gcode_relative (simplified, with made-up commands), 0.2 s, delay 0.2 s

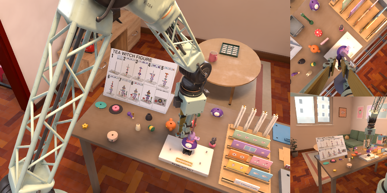R 561 -345 171, 1 -2 -100, -81 -59 1, 21. Camera -125 -415 956, 70 27 -66, 38 -92 3

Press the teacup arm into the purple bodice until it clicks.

G91 G1 X0.1 Y0.1 Z6.6 A0.0 B0.0 C0.0 S12.1
